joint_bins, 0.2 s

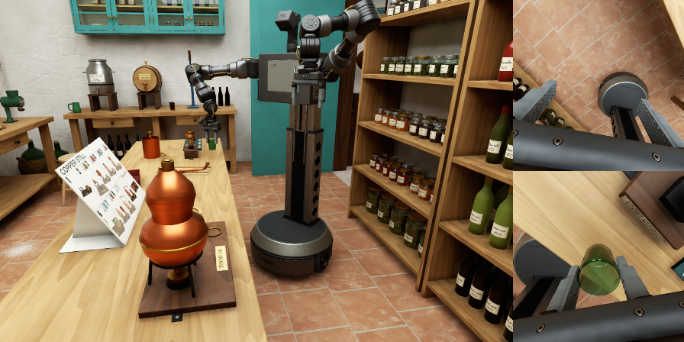R joints 87 57 -120 126 -63 -20 -40, 360 -360 92, 1 0 -100, 26 -97 0, 48. L joints -43 137 44 104 -72 29 142, 498 390 387, 0 0 -100, 0 -100 0, 110. Torso joints 784. Base. Camera 1595 1070 542, -71 -62 -33, -65 76 -1

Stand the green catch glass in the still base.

135 118 136 121 121 141 161 102 128 128 128 128 128 128 128 255 128 128 128 128
